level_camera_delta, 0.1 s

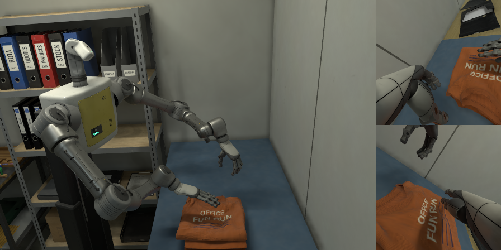R -27 939 1188, 18 98 -4, 96 -19 -20, 40, tips 30 104 101, 29 155 105, 5 165 110, -19 156 105. L 142 844 1360, -17 98 13, -77 -21 60, 64, tips 12 -10 134, 25 -91 136, 7 -91 135, -11 -91 131. Base. Camera 1077, -3 40 92, 100 7 0

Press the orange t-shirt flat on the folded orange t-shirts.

R478471508501497508500t500500500i500500500m500500500r500500500 L500500500500500500499t500500500i500500500m500500500r500500500 B500500500
